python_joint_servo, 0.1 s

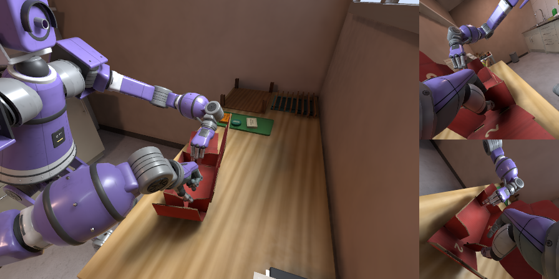R joints 96 44 -67 92 94 -62 -57, 563 -111 924, 28 1 -96, -2 100 1, 14, tips 15 26 124, 16 67 125, 6 43 74, -10 40 66. L joints 79 33 -50 68 112 -82 -76, 514 93 857, -15 -34 -93, 10 93 -36, 0, tips 15 -41 123, 16 -53 125, 7 -45 63, -10 -43 54. Torso joints 403. Base. Camera 691 -450 1372, -16 79 -59, 98 19 -2
right.servo_j([1.677, 0.776, -1.162, 1.603, 1.646, -1.089, -0.995])
right.gripper.move(0.014)
right.move_thumb(0.015, 0.026, 0.124)
right.move_index(0.016, 0.067, 0.125)
right.move_middle(0.006, 0.043, 0.074)
right.move_ring(-0.010, 0.040, 0.066)
left.servo_j([1.384, 0.579, -0.864, 1.192, 1.961, -1.426, -1.321])
left.gripper.move(0.000)
left.move_thumb(0.015, -0.041, 0.123)
left.move_index(0.016, -0.053, 0.125)
left.move_middle(0.007, -0.045, 0.063)
left.move_ring(-0.010, -0.043, 0.054)
torso.move(0.403)
base.move(0.000, 0.000, 0.000)

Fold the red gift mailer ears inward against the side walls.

right.servo_j([1.646, 0.771, -1.204, 1.575, 1.643, -1.031, -1.035])
right.gripper.move(0.006)
right.move_thumb(0.015, 0.031, 0.124)
right.move_index(0.015, 0.064, 0.125)
right.move_middle(0.006, 0.044, 0.074)
left.servo_j([1.380, 0.563, -0.868, 1.145, 1.967, -1.440, -1.340])
left.move_thumb(0.019, -0.069, 0.110)
left.move_index(0.023, -0.023, 0.109)
left.move_middle(0.007, -0.045, 0.062)
left.move_ring(-0.010, -0.042, 0.056)
